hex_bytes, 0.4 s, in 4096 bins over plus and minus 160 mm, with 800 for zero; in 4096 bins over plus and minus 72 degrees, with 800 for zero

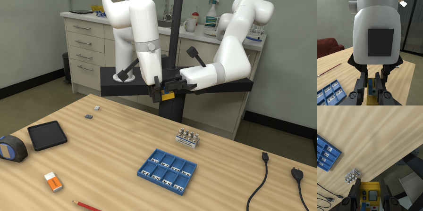R 12 316 671, 20 98 1, -27 5 96, 39. L 62 283 673, -94 20 -27, -27 5 96, 22. Camera 1225, 4 48 88, 100 -8 0

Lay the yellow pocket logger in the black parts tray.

89D8137FC7FB809849ABC80980868A800800800C06
